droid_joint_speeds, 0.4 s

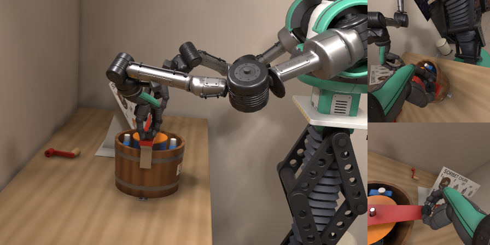R joints 39 25 -49 103 9 -99 74, 504 -122 212, 1 1 -100, 87 -50 0, 23, tips 15 27 124, 24 65 125, 6 66 125, -10 43 56, -22 42 51. L joints 61 22 -54 54 92 -98 -98, 506 123 209, 0 -1 -100, 56 83 -1, 24, tips 15 -28 124, 23 -66 125, 6 -66 125, -10 -43 56, -22 -42 51. Torso joints 443. Base. Camera 397 1422 645, 1 -96 -29, -100 -3 8

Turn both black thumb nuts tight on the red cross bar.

[-0.04, 0.31, 0.04, 0.17, 0.42, 0.58, -0.75, 0.89, -0.001, -0.043, 0.012, 0.004, 0.023, 0.005, -0.001, 0.021, 0.007, 0.000, 0.000, 0.000, 0.000, 0.000, 0.000, -0.30, 0.33, 0.19, 0.64, -0.08, 0.53, 0.96, 0.89, 0.005, 0.033, 0.010, 0.003, -0.021, 0.005, 0.000, -0.023, 0.008, 0.000, 0.000, 0.000, 0.000, 0.000, 0.000, 0.000, 0.000, 0.000, 0.000]
